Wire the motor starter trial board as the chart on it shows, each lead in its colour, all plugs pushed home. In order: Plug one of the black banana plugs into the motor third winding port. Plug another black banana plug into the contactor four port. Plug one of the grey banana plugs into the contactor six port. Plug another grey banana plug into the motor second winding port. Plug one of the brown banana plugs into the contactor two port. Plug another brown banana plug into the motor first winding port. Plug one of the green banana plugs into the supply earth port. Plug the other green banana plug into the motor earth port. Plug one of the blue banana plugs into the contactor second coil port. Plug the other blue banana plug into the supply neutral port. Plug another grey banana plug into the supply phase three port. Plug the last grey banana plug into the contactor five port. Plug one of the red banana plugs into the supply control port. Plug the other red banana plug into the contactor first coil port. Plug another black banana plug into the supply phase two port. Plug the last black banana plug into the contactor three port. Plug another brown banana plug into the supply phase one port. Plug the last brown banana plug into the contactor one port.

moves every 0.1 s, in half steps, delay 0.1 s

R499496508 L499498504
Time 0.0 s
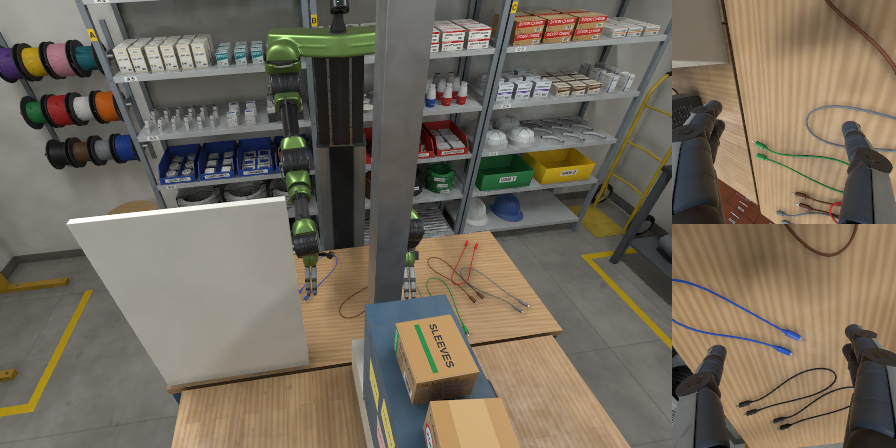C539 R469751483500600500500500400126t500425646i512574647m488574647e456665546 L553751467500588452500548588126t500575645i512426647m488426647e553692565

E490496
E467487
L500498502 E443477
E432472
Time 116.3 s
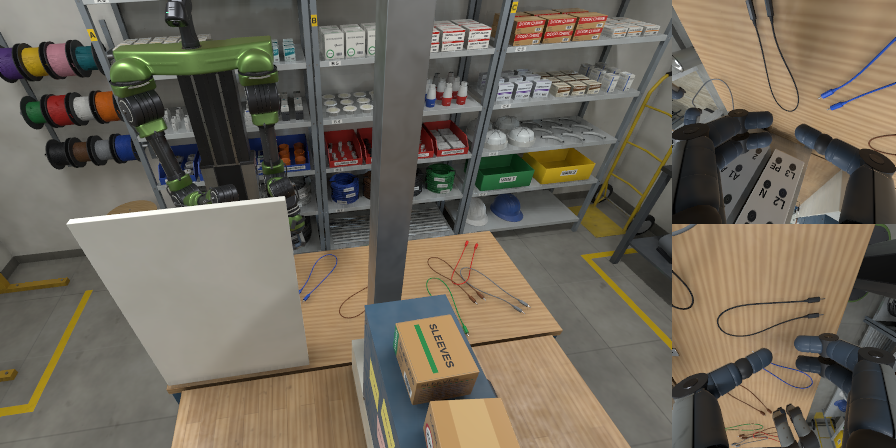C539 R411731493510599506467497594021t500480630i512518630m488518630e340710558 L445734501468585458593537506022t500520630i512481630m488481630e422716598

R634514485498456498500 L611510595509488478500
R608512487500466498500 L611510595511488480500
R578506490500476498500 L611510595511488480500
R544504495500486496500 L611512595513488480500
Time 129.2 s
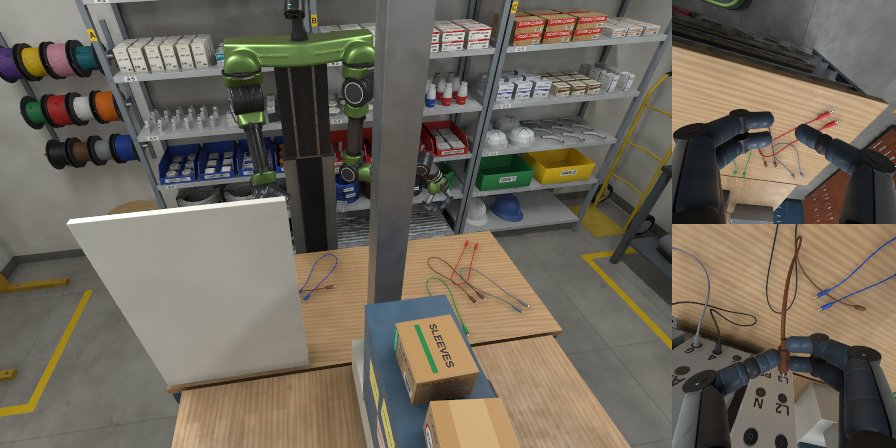C539 R432717463500600496583502556004t500489627i512510630m488510631e423703548 L600740565507597478595500531021t500520630i512482630m488481630e510716615

R441624457490542506500
R449618455490538506500
R459600449490532506500
R475574443492522504500
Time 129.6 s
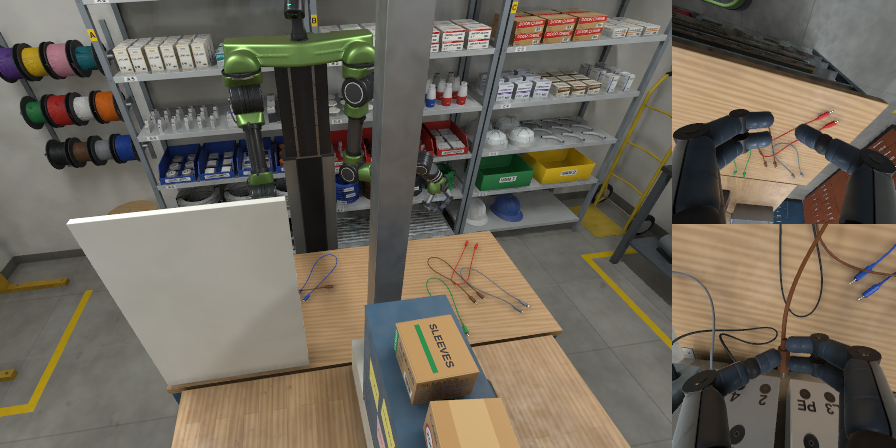C539 R422736457497600493593505536004t500489627i512510630m488510631e420703547 L600740565507597478595500531021t500520630i512482630m488481630e510716615

R489548438494514502500
R501528438
R505516444
R507508456
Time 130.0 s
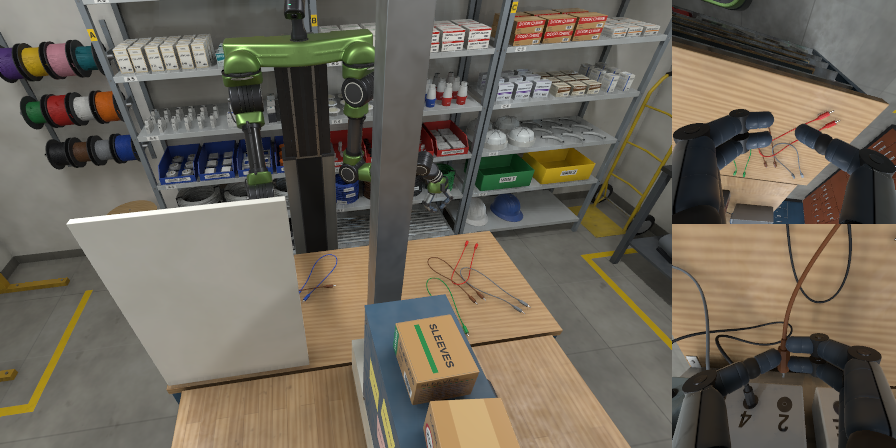C539 R418749445493599491597509523004t500489627i512510630m488510631e421698539 L600740565507597478595500531021t500520630i512482630m488481630e510716615

R503502472
Rt500508495i500493496m500492495
Rt500506497i500494497m500493496
hold
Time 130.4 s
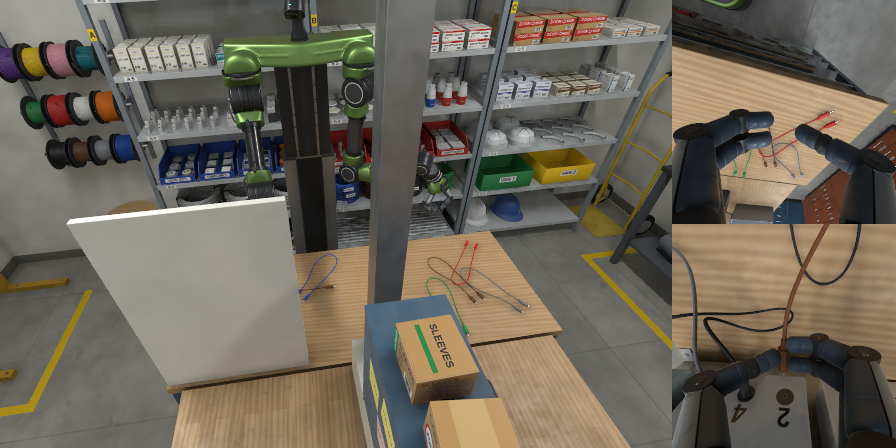C539 R419751439493599490597509523004t500489627i512510630m488510631e422693533 L600740565507597478595500531021t500520630i512482630m488481630e510716615

hold
hold
hold
R502500500
hold
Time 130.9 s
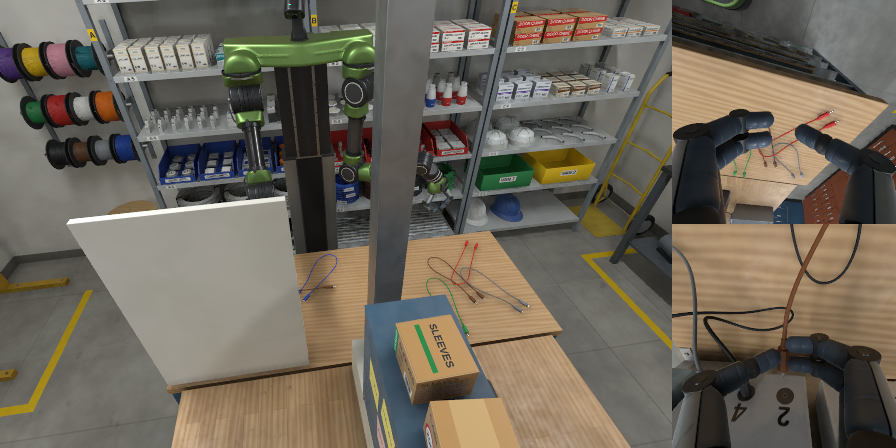C539 R419751439493599490597509523005t500488628i512510630m488510631e422693533 L600740565507597478595500531021t500520630i512482630m488481630e510716615

hold
hold
R502496490498496502500
R504494478498494502500
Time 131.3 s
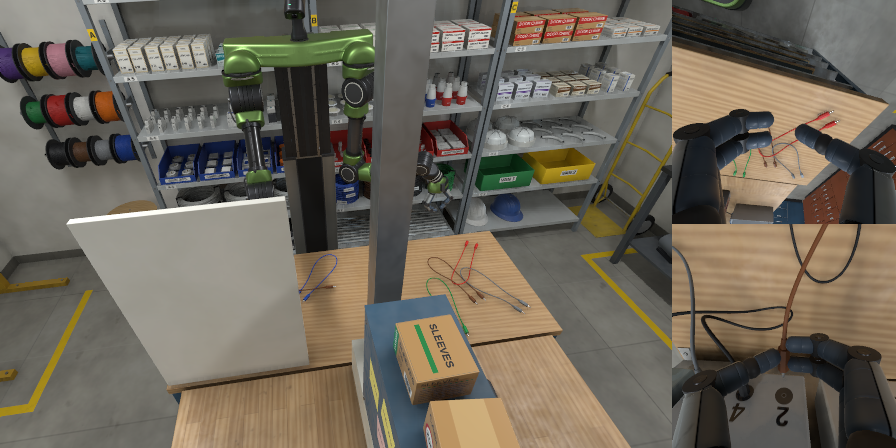C539 R419751439493599490597509523005t500488628i512510630m488510631e422693533 L600740565507597478595500531021t500520630i512482630m488481630e510716615

R505494470
R505494472
R503496476
R502498480
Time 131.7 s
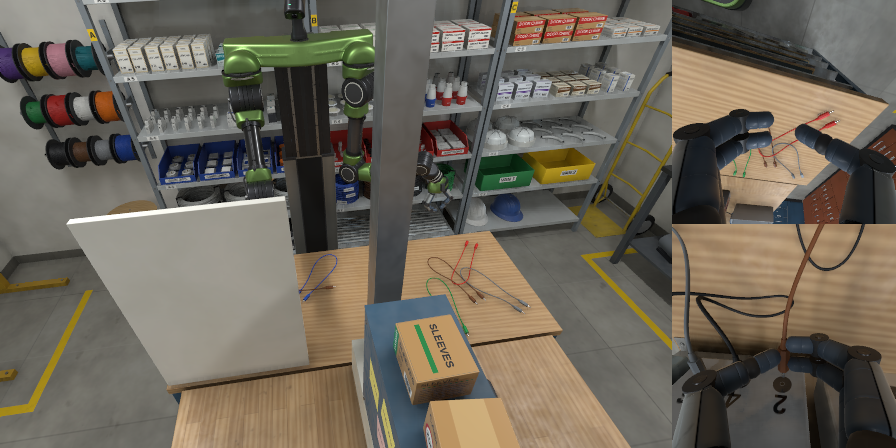C539 R420750434493599489596510526005t500488628i512510630m488510631e423690529 L600740565507597478595500531021t500520630i512482630m488481630e510716615

R502496482
R502496486
R500496490
Rt500507496
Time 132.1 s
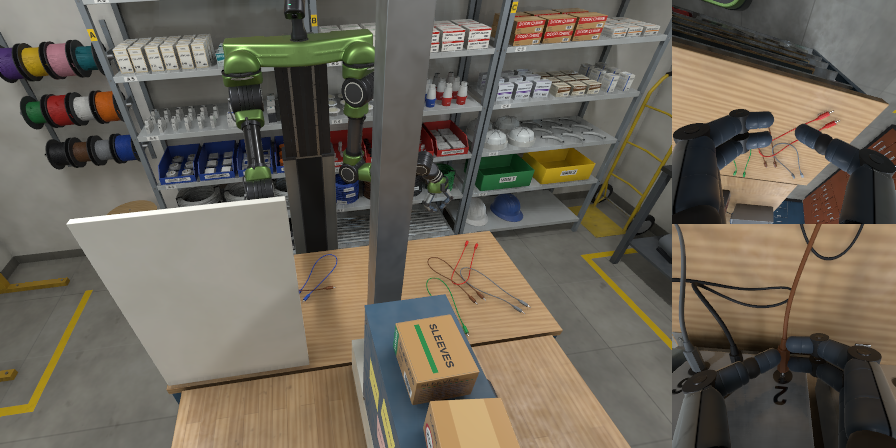C539 R421750431493599489596510525005t500488628i512511630m488510631e424686526 L600740565507597478595500531021t500520630i512482630m488481630e510716615

Rt500508495i500493496m500492496
Rt500510494i500492495m500491495
Rm500490495
hold
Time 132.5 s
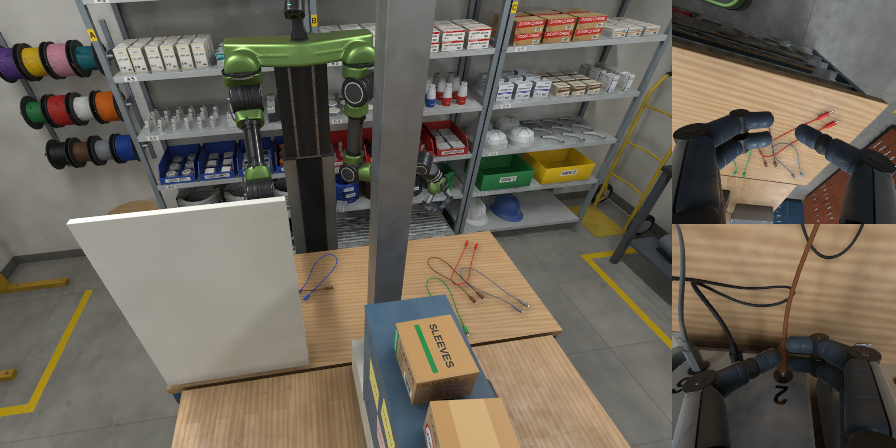C539 R421750430493599489596510525004t500489627i512511630m488510631e424685525 L600740565507597478595500531021t500520630i512482630m488481630e510716615

hold
hold
R502496492t500511494i500491495m500490494
R502496486
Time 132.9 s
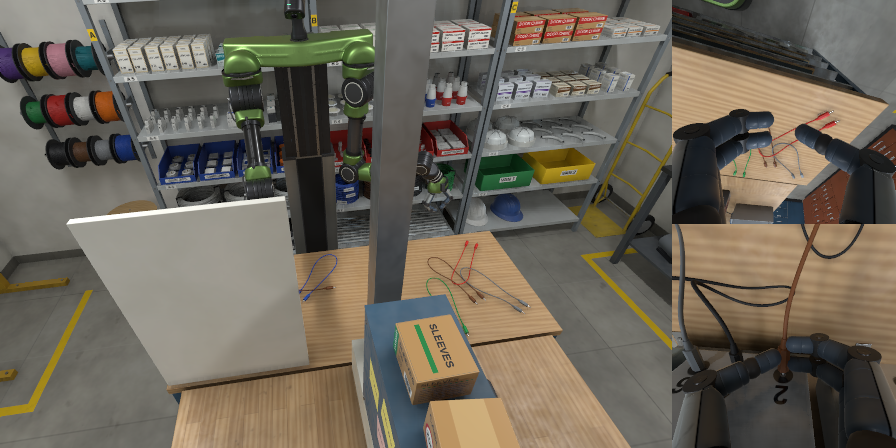C539 R421750430493599489596510525004t500489627i512511630m488510631e424685525 L600740565507597478595500531021t500520630i512482630m488481630e510716615

R504496482i500490495m500489494
R504496482
R504494480
R504496478
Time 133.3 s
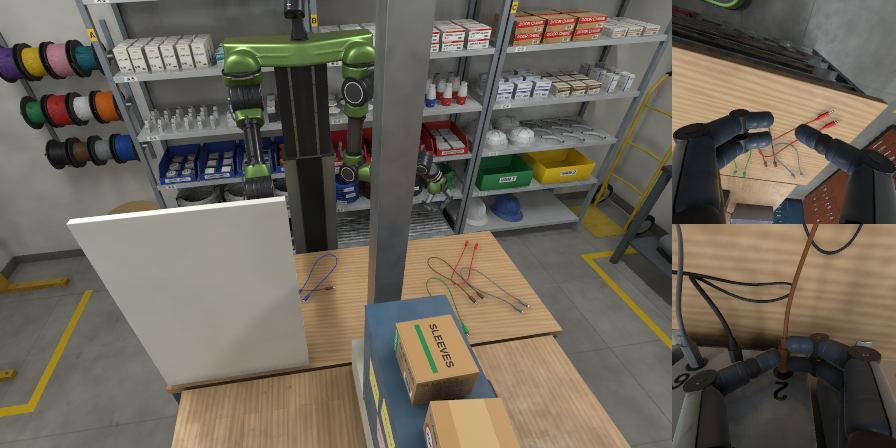C539 R421750429493599490596510525004t500489627i512511631m488510631e424682522 L600740566507597478595500531021t500520630i512482630m488481630e510716615

hold
hold
R502496492
R500498498
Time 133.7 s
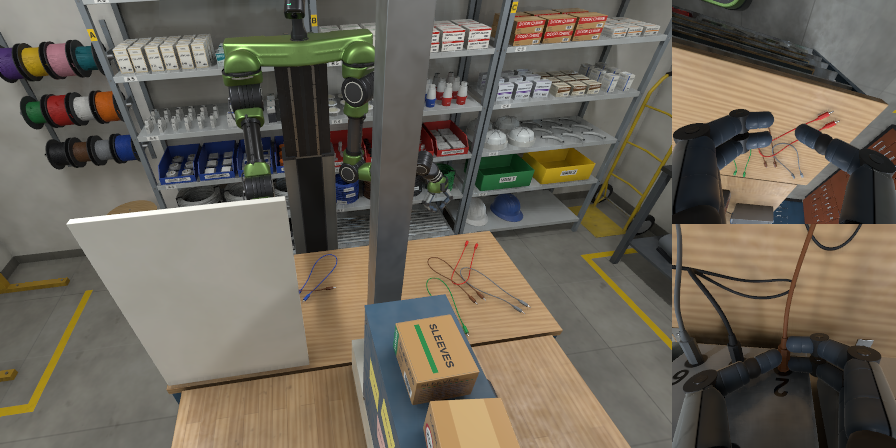C539 R421750428492599490596510526004t500489627i512511630m488510631e425679520 L600740566507597478595500531021t500520630i512482630m488481630e510716614

R500498500
hold
hold
hold
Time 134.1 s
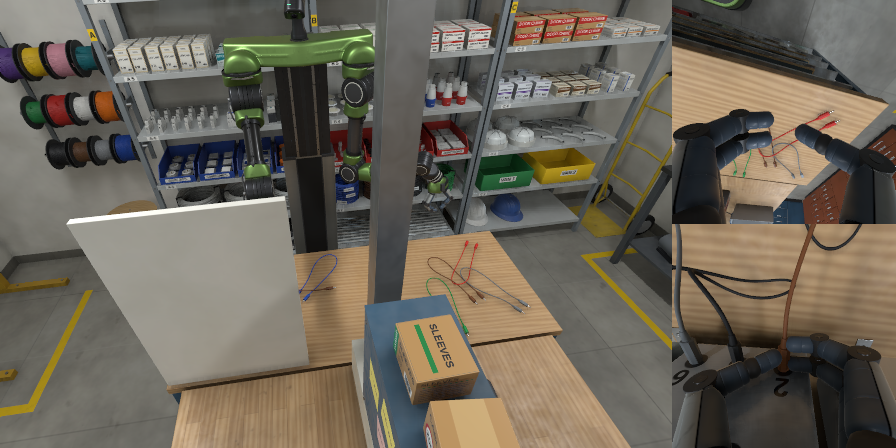C539 R421750428493599489596510526004t500489627i512511630m488510631e424681522 L600740565507597478595500531021t500520630i512482630m488481630e511716614

hold
hold
Rt500509495i500492495m500491495
R500498500t500502498i500498497m500498497
Rt500494501i500505499m500505499
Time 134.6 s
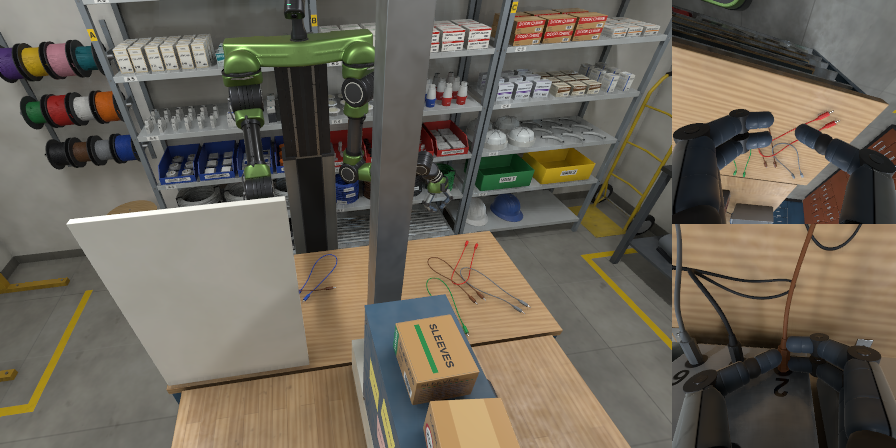C539 R421750428493599489596510525004t500489627i512511630m488510631e424681522 L600740565507597478595500531021t500520630i512482630m488481630e510716614

R500498502t500491502i500508500m500508500
R500496504t500491503i500508501m500508501
R500496510t500495502m500505501
R496494520i500502500m500502500
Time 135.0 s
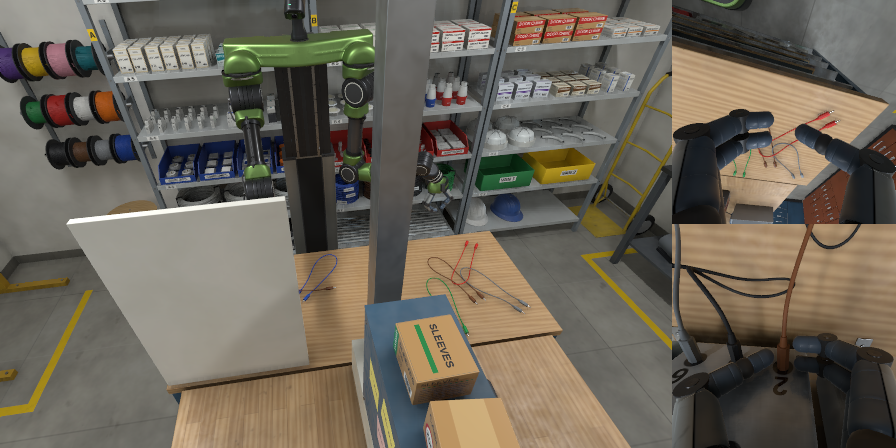C539 R421750428493599489596510526020t500480629i512518630m488518631e424682522 L600740565507597479595500531021t500520630i512482630m488481630e510716615

R495494532
R493490546t500501500i500499500
R491490560
R490484574
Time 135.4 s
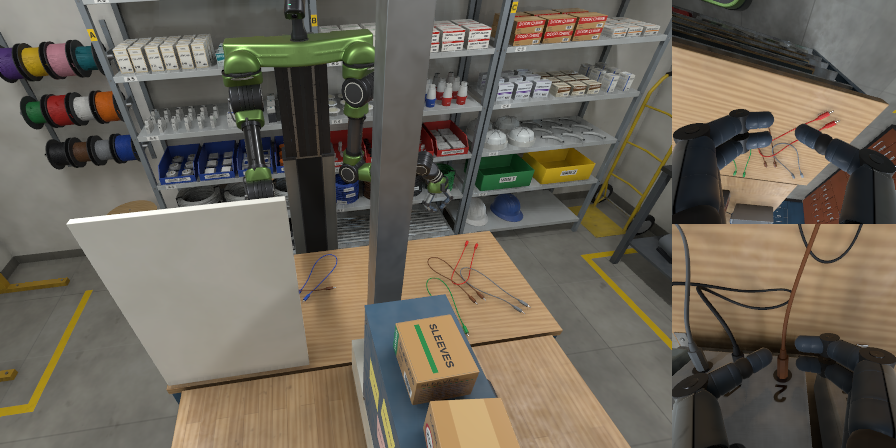C539 R421749432493599489596510526022t500480630i512519630m488519631e424687527 L600740565507597478595500531021t500520630i512482630m488481630e510716615

R490482584500498500500
R502478594502492498500
R520476598506482496500
R550478599510464492500
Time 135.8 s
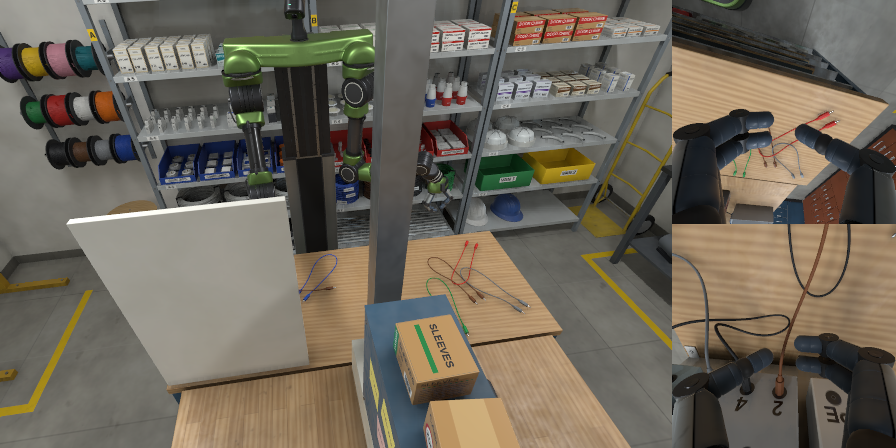C539 R420745447494599489596509528021t500481630i512518630m488519631e421699540 L600740565507597479595500531021t500520630i512482630m488481630e510716615

R578482596514448490500
R602484594514434488500
R614484592514428488500
R620486591512424490500
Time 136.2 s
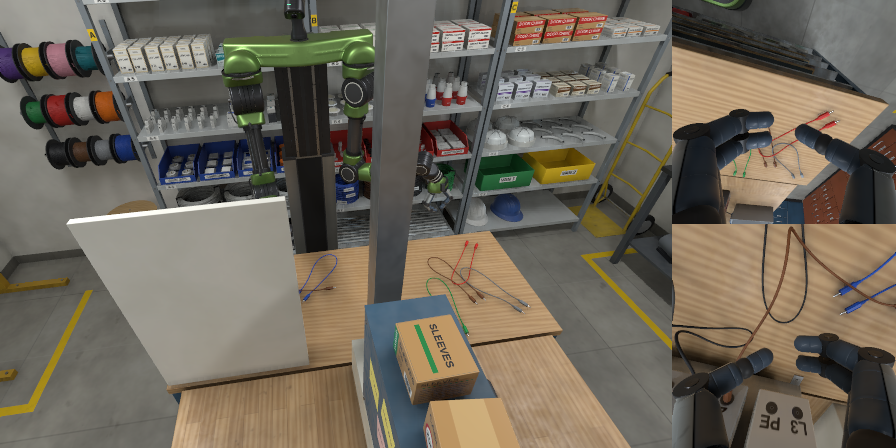C539 R434742463502600495583501556021t500481630i512518630m488519631e421707554 L600740565507597479595500531021t500520630i512482630m488481630e510716615

R622486591512422490500
R624486585508420492500
R628484577506420492500
R633484567504420492500
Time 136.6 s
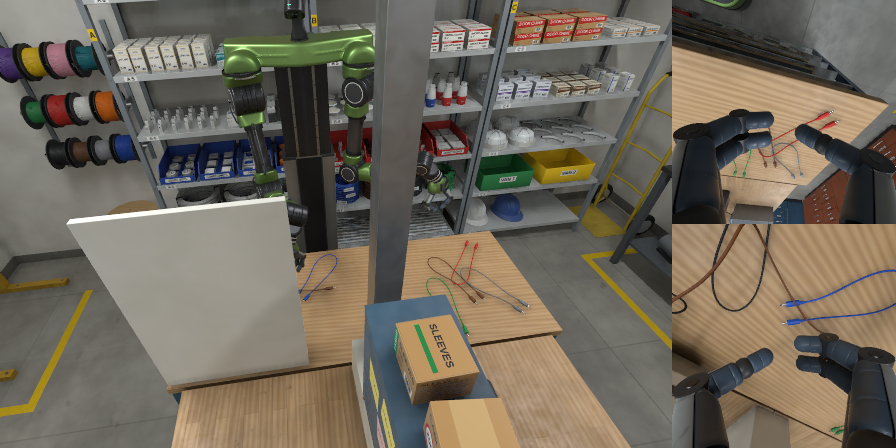C539 R455740478507600503550494587021t500481630i512518630m488519631e423710564 L600740565507597479595500531021t500520630i512482630m488481630e510716615

R639484555502422492500
R645484547500422492500
R647484543496422490500
R643484539494424490500
